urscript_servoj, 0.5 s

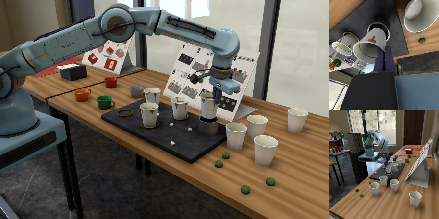R joints 54 62 2 47 -22 89 -57, 482 -538 136, 5 11 -99, -41 -91 -12, 3. Torso joints 528. Base. Camera -364 -899 505, 76 51 -41, 56 -83 -1
servoj([0.9494, 1.0826, 0.0368, 0.8158, -0.3791, 1.5545, -0.9905])
rq_move(245)
set_torso([0.528])
set_base([0.000, 0.000, 0.0000])

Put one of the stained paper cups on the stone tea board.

servoj([0.9573, 1.1504, 0.0477, 0.8478, -0.3355, 1.4315, -0.9558])
rq_move(255)
